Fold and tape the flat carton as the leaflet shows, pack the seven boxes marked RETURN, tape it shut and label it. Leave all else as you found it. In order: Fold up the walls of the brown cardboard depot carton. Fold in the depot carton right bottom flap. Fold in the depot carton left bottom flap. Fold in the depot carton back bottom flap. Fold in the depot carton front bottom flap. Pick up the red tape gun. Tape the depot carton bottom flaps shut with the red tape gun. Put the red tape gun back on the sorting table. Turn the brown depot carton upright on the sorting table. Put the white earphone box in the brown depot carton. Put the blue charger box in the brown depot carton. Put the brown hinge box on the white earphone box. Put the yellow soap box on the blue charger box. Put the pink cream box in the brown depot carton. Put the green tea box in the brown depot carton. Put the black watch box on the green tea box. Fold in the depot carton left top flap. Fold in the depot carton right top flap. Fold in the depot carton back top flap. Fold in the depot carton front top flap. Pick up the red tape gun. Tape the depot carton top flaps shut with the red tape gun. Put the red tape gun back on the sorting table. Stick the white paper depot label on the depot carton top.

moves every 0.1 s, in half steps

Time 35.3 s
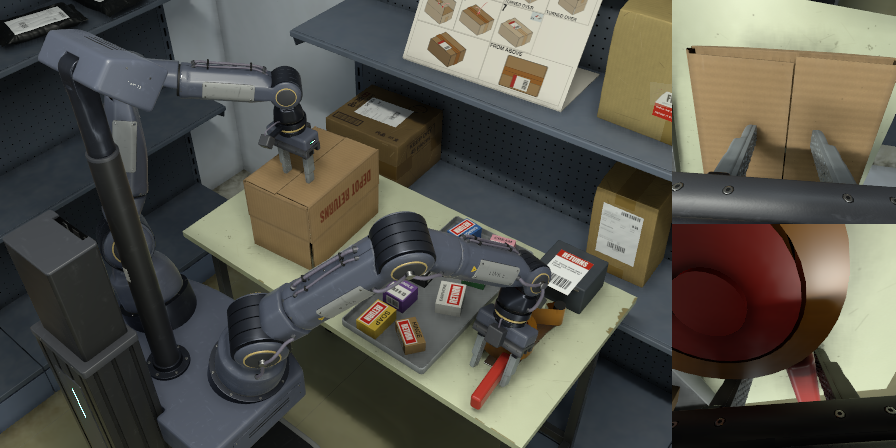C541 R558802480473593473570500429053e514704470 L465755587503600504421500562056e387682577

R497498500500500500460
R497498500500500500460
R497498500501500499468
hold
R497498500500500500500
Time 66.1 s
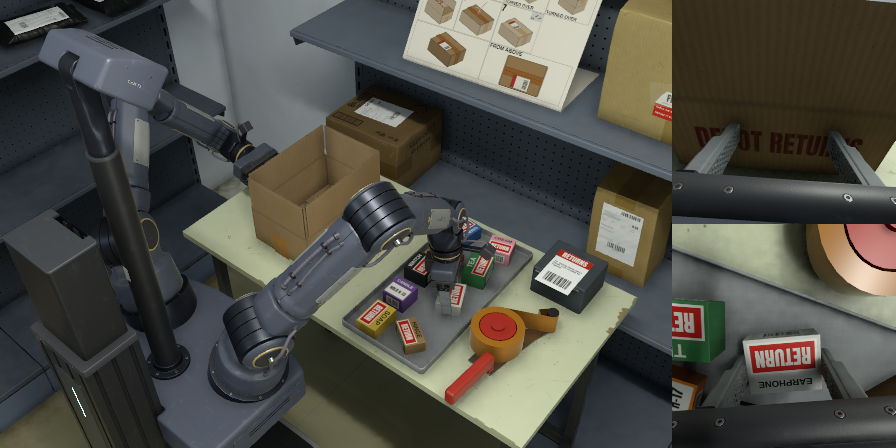C541 R546800529510599496470499405069e506695478 L454785615573524436434500425091e374713615

R500498500501500499495
hold
R499498499500500500500
hold
hold
R497462503
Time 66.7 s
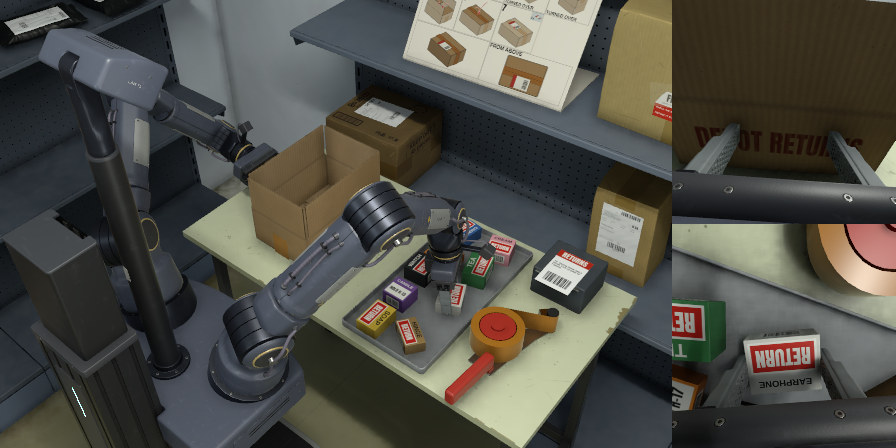C541 R546799529510599496470499405068e506694478 L454785615573524436434500425091e374713615

R492424509500502500500
R478412530500506500500
R464420550500510500500
R452422569500512500500e486492520
R443424580500514500500
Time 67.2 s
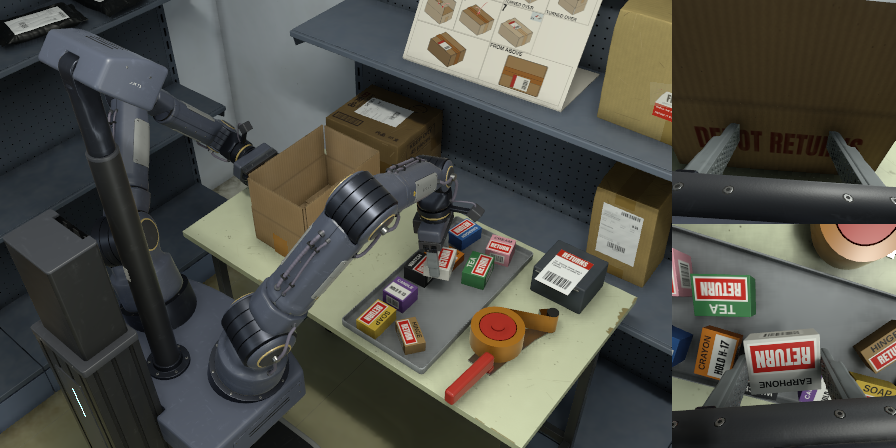C541 R538778540510599496464500407068e499689479 L454785615573524436434500425091e374713615

R438426584500516500500
R440426583500516500500
R440424586500516500500
R438426587500516500500
R437434585500516500500
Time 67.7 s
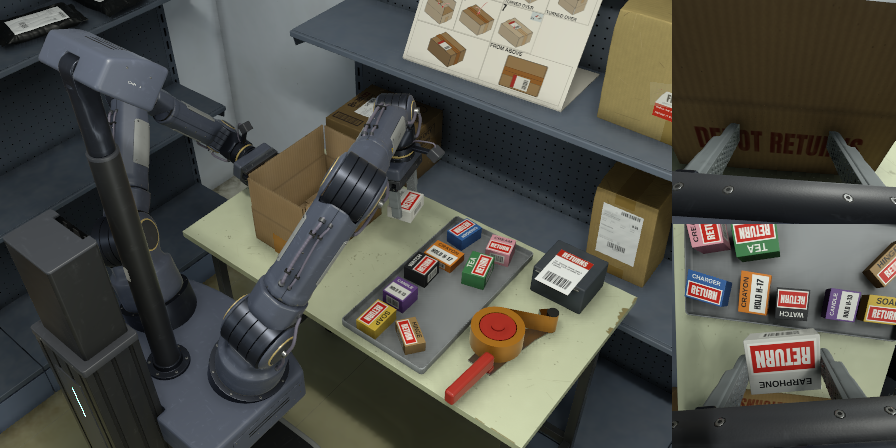C541 R522758564509599494450499413068e495689492 L454785615573524436434500425091e374713615

R437442585501514501500
R431450591503514500500e487520581
R428464591501514499500
R426476592500514500500
R424488592500512500500
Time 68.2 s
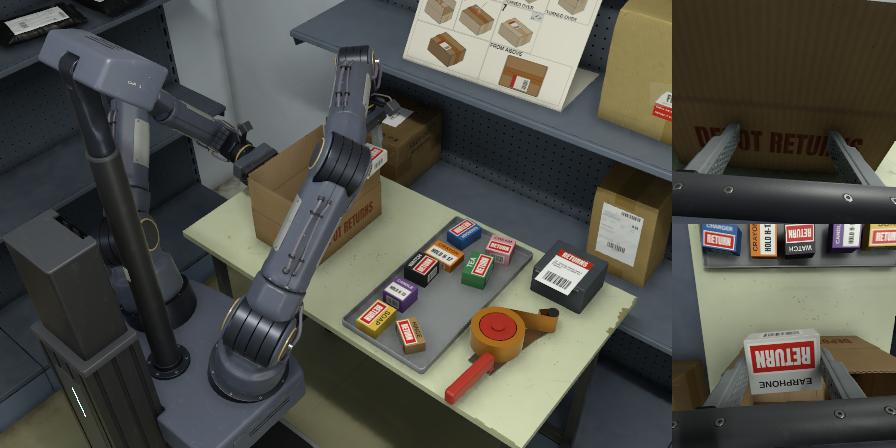C541 R505746586508599493439499420068e489694516 L454785615573524436434500425091e374713615

R434512577501510499500
R451536557501508499500
R477566531
R492592512501502501500e519520510
R501608499e528520502
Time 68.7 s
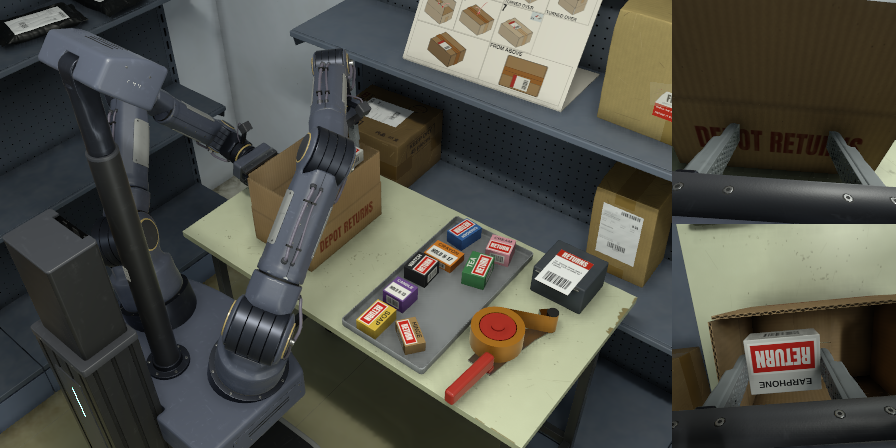C541 R491759603508599492433499425068e485702529 L454785615573524436434500425091e374713615

R503612495e527520503
R503604495e521522508
R503600495e518526514
R503594495e515530516
R500584497e512530516
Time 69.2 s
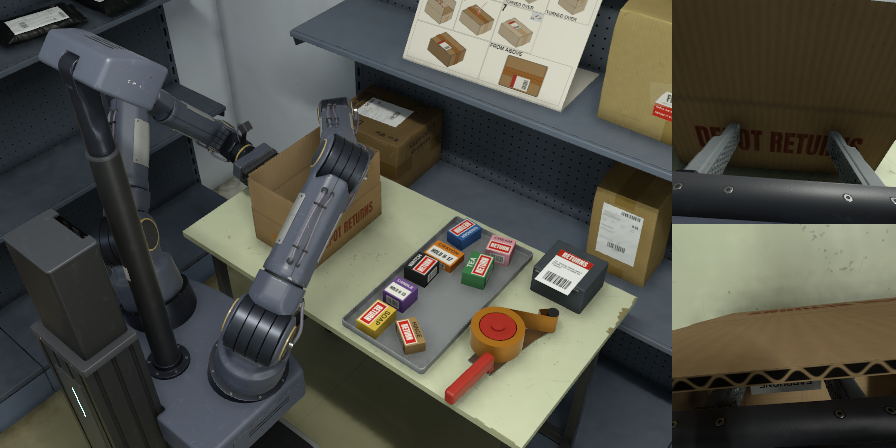C541 R492789602507599492433499425068e490708531 L454785615573524436434500425091e374713615

R500564497e509524513
R500538497500500500514e506516510
R500518497
hold
hold
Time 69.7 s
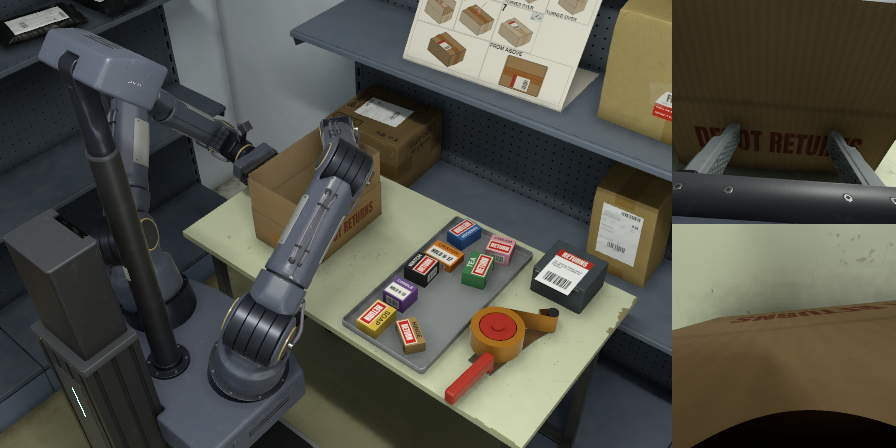C541 R492799602507599492433499425068e492712534 L454785615573524436434500425091e374713615

hold
hold
hold
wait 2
R499448499
R499398499
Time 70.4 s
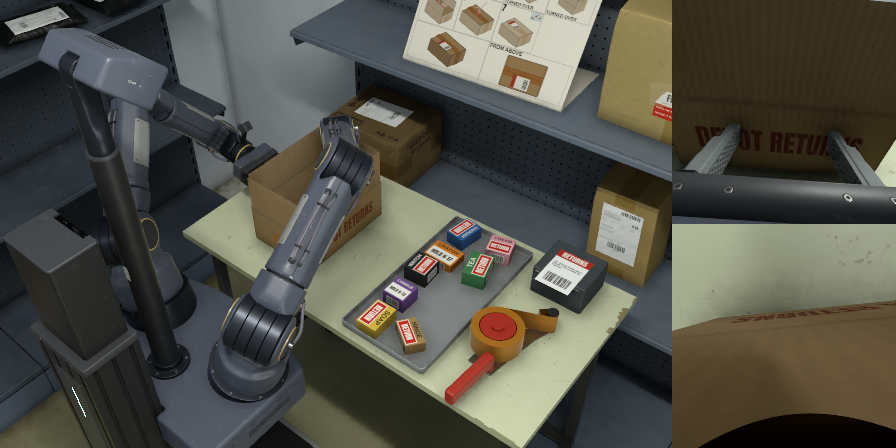C541 R492795602507599492433499426082e491710533 L454785615573524436434500425091e374713615

R497380500 L500498497
R500380500
R500380503e483482493
R501380504500502500503e482490500
R513390497500504500500e483492502
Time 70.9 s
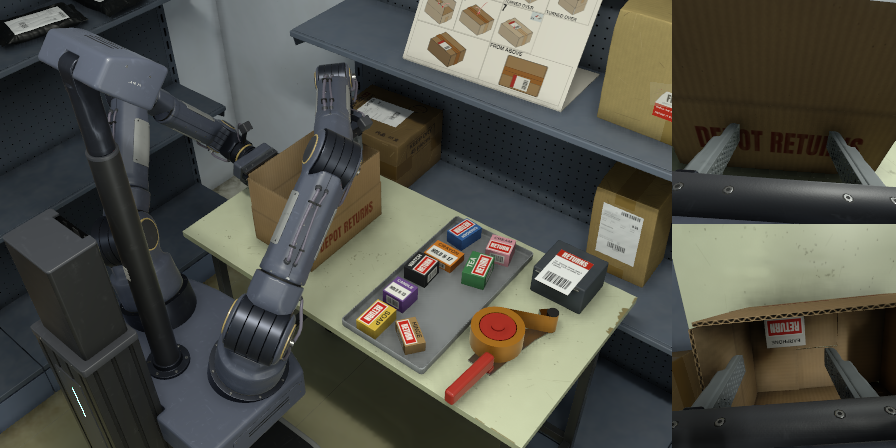C541 R492762604507599493433499426082e486702529 L454785615573524436434500425091e374713615

R531410486500504500500e492496499
R560448468500504500500e515494484
R586480453499506499500e533494468
R603506444499506499500e545498460
R604524445500506500500
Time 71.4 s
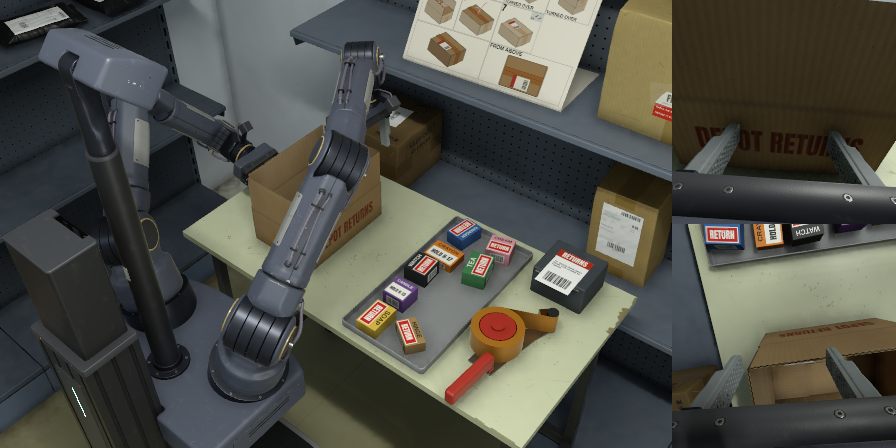C541 R510750595507599492430499429085e491700523 L454785615573524436434500425091e374713615

R606540451500506500500
R599552463500506500500
R597566470501506499500
R595576472501506499500
R592578474500506500500
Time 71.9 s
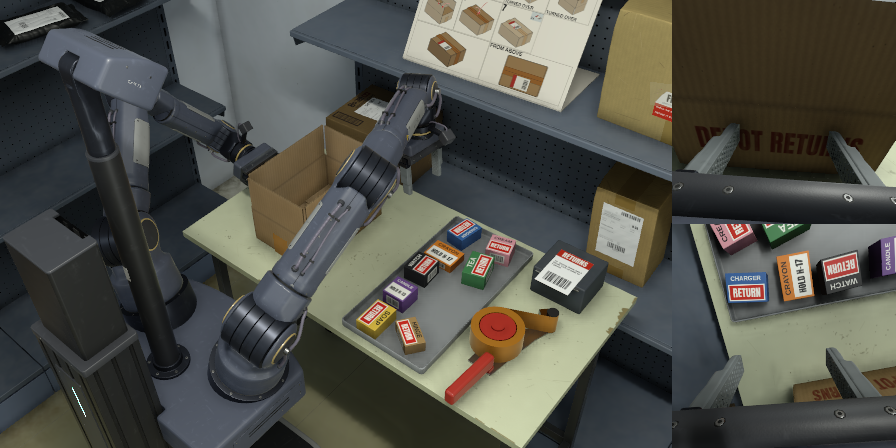C541 R538766585506599492426499433085e503706517 L454785615573524436434500425091e374713615

R592576477500506500500
R592576477501506499500
R588572478501506499500
R552542486
hold
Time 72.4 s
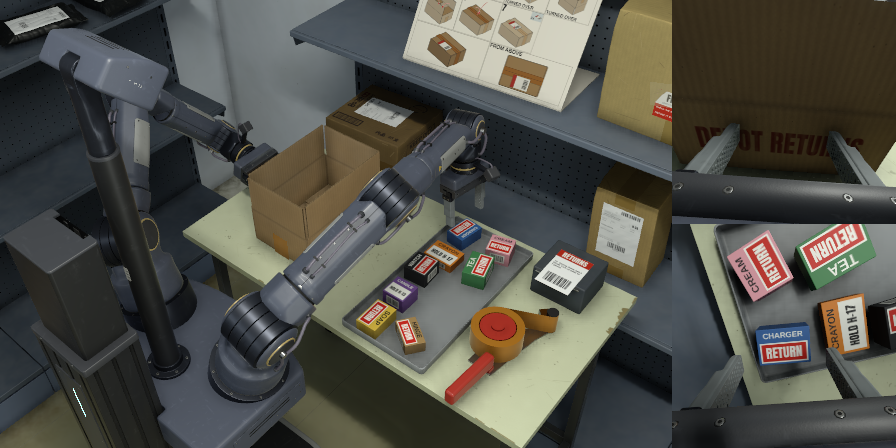C541 R560785580506600492422499437085e512720520 L454785615573524436434500425091e374713615

hold
hold
hold
hold
R499518499
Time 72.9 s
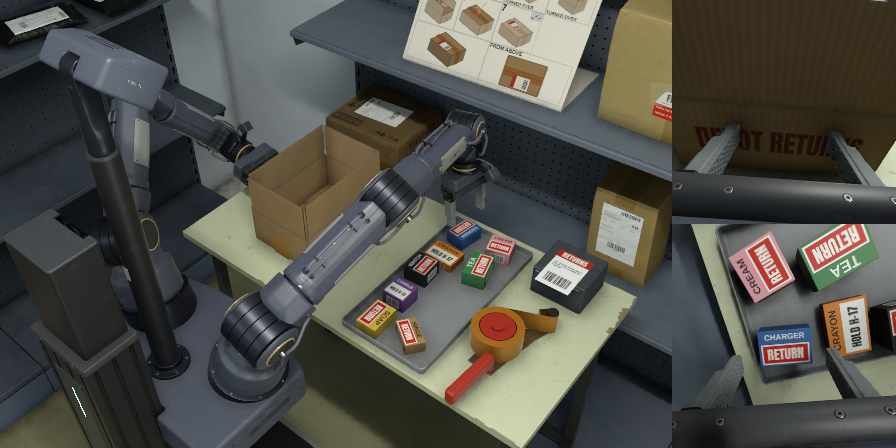C541 R560785580506599492422500437085e512720520 L454785615573524436434500425091e374713615

R500538500
R500546500
R499542499e511520501
R499534499e510520502
R499526499500500500496e505514503
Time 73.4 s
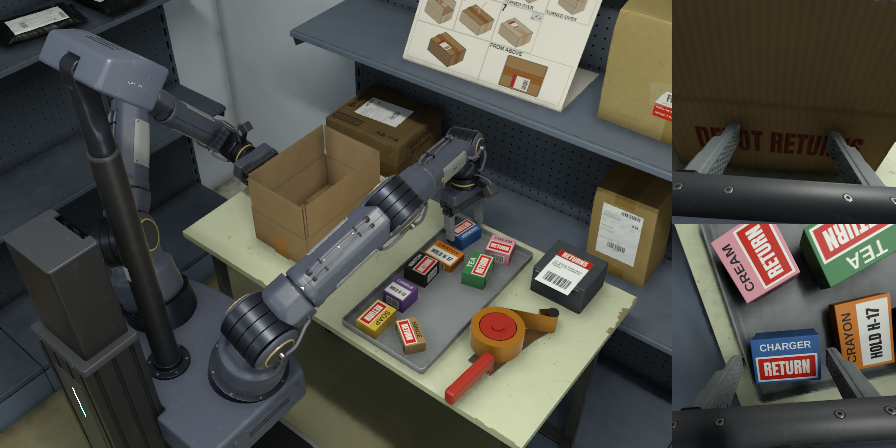C541 R560796580506599492422499437085e514724520 L454785615573524436434500425091e374713615

R497512497e503506503
R497502497e500502500
R497498497e500502500
hold
hold
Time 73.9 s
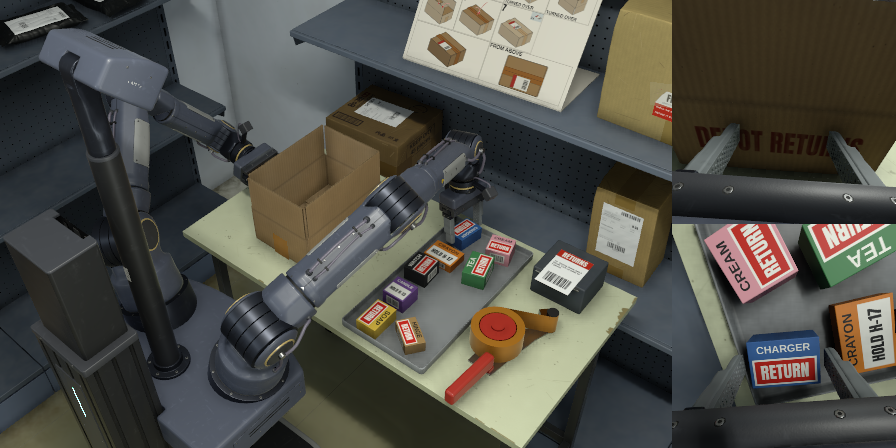C541 R560797580506599492422499437081e514724520 L454785615573524436434500425091e374713615

R499498499500500500482
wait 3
R499498499500500500496
hold
hold
R496462498
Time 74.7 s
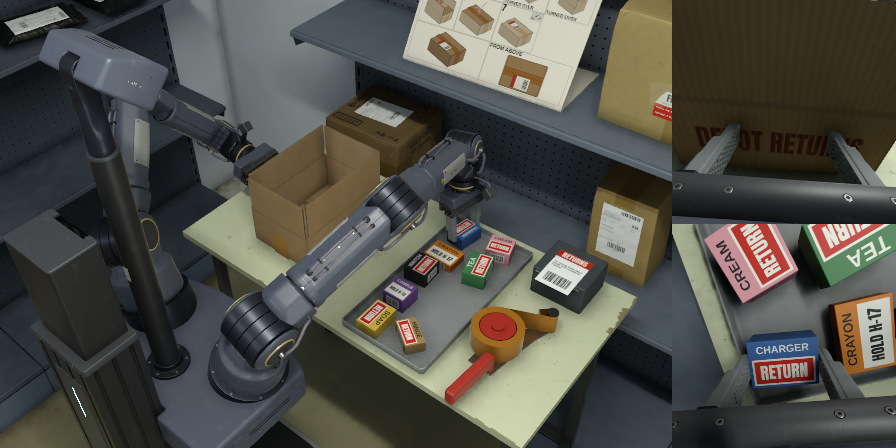C541 R560797580506599491422499437066e514724520 L454785615573524436434500425091e374713615

R488424495
R465410491500498500500
R441414488500496500500
R419418484500494500500
R403418481500494500500
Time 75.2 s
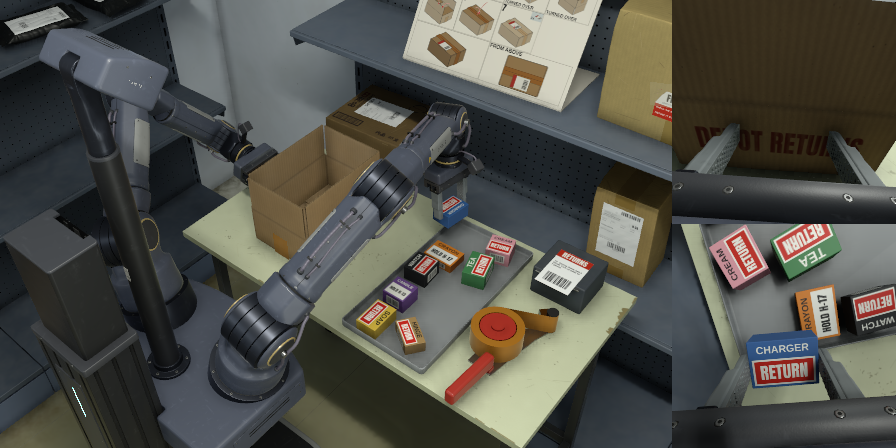C541 R551778578507599492424500435066e508708513 L454785615573524436434500425091e374713615

R398418481500494500500e464436457
R401422481499494501500
R399420483499494501500
R399424485499494501500
R394432492501494501500
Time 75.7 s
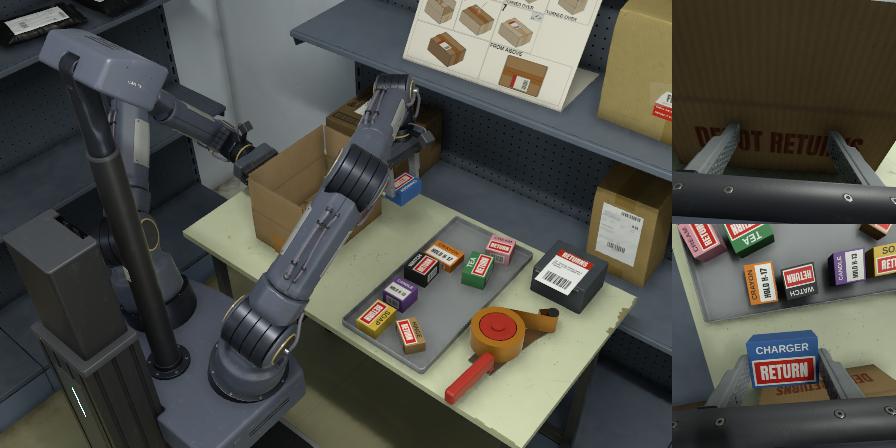C541 R520754573507599492428500430066e496692502 L454785615573524436434500425091e374713615

R394444498501494501500
R388456509499494501500
R384468520
R379480527500496500500
R384490528500494500500e474498534
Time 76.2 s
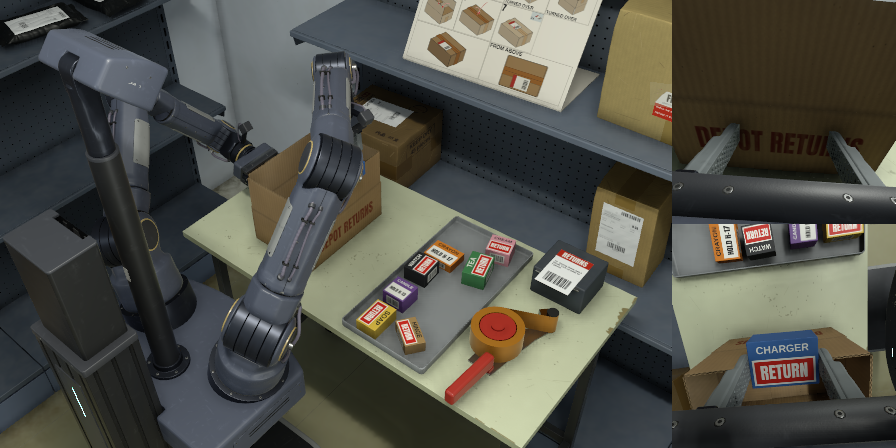C541 R489744577508599492432500427066e486686503 L454785615573524436434500425091e374713615

R402512525e482504534
R427538520501498501500
R457570509
R486592499
R500608494
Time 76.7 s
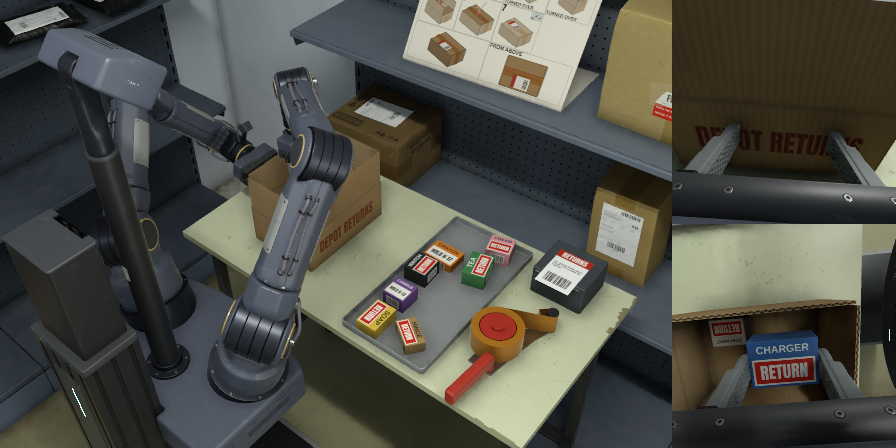C541 R472758581508599492433499426066e483688510 L454785615573524436434500425091e374713615

R503606495e519520521
R503604495e520524525
R502600496e515526529
R502592496e512526532
R502582496
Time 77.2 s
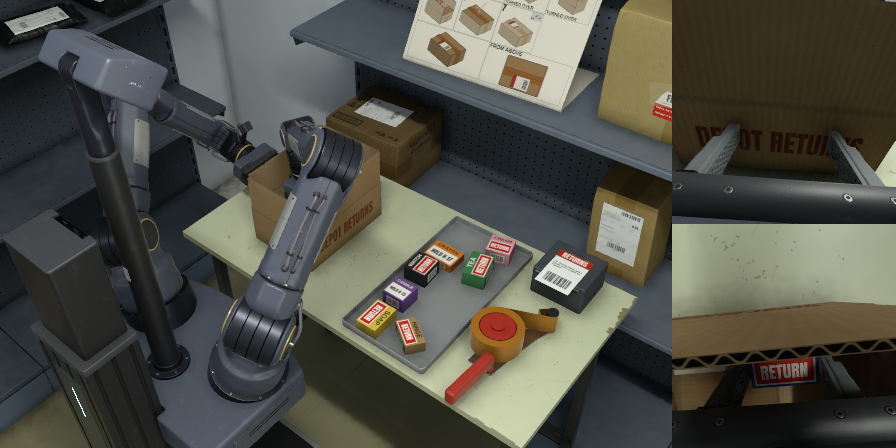C541 R473787581507599492433499426066e488694517 L454785615573524436434500425091e374713615

R502564496
R500540497500500500514
R501518499
hold
R499500499
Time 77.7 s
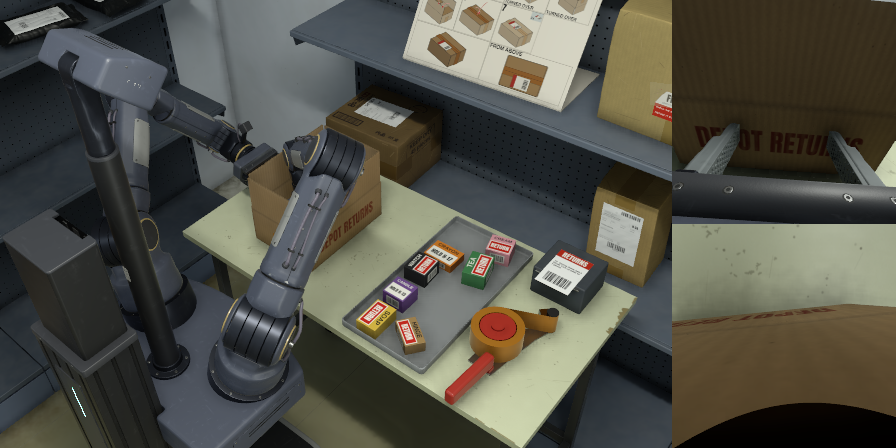C541 R473797581507599492433499426080e488697521 L454785615573524436434500425091e374713615

hold
hold
R500498497
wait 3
R499450499
R499400499
R497378500e491468457
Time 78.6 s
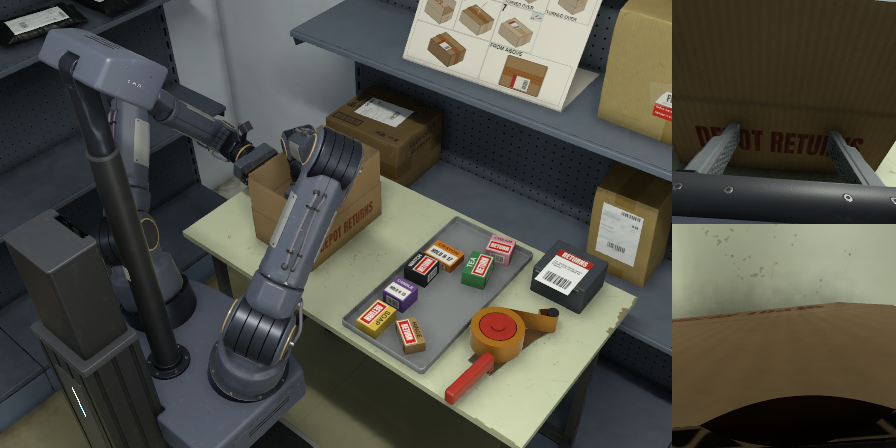C541 R473786581507599493433499426080e487693517 L454785615573524436434500425091e374713615

R497380500500502500500e491476465
R496380498500506500500e485478471
R495378494500508500484e483478475
R507394481500512500500
R521422463500516500500
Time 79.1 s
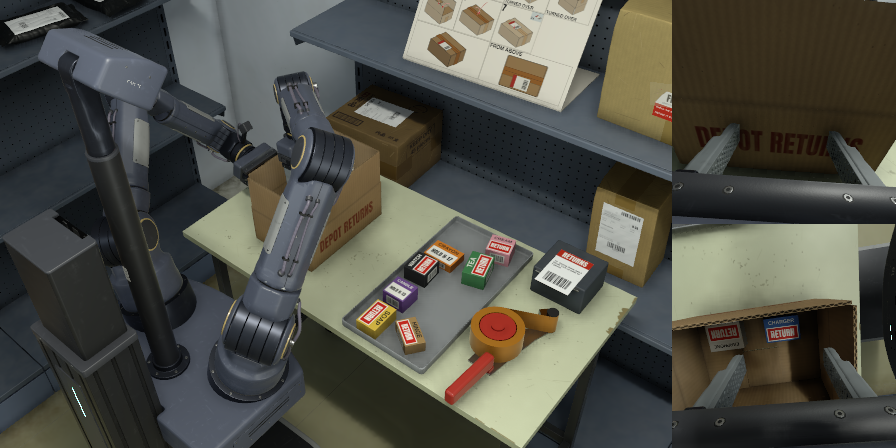C541 R472757580507599493430500429080e483687507 L454785615573524436434500425091e374713615

R543458437500520500500
R560488414499522499500
R571510402500522500500
R571524399500522500500
R565536402499522501500
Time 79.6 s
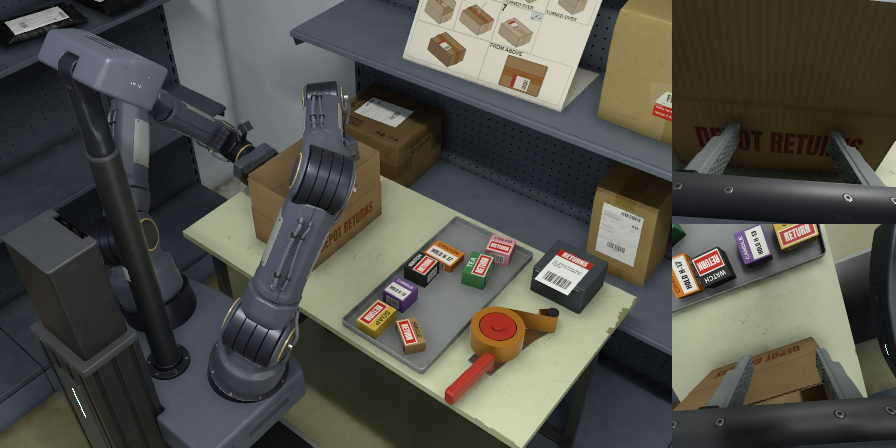C541 R488752557505600492416500446064e484681485 L454785615573524436434500425091e374713615

R561544403499520501500
R560552404499518499500
R557558407499518499500
R557560407500518500500
R558558409500518500500
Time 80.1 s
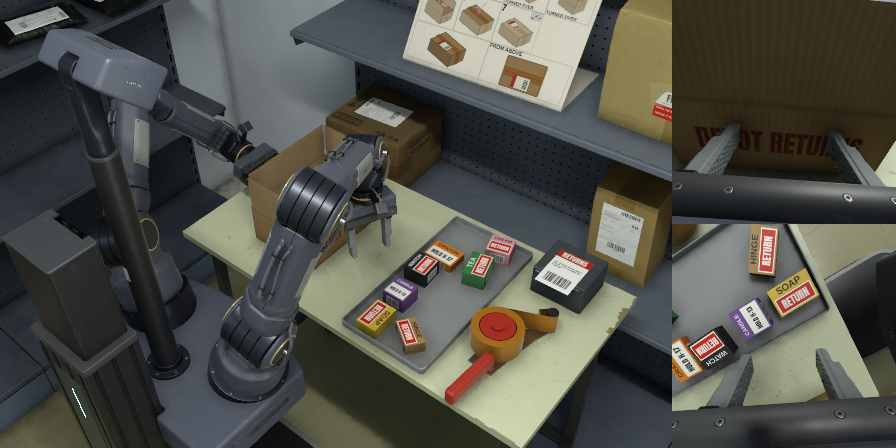C541 R505767532503599490408499462064e480680468 L454785615573524436434500425091e374713615

R558560406499518499500
R557560407499518499500
R555560406501518499500
R552554411501516499500
R532532445
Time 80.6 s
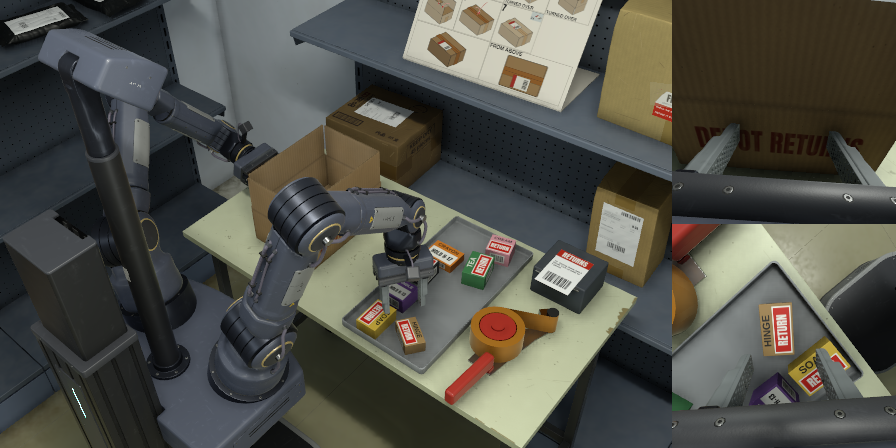C541 R520783507502600490402500478064e478680463 L454785615573524436434500425091e374713615

R510510481
hold
R500498500500502500500
hold
hold
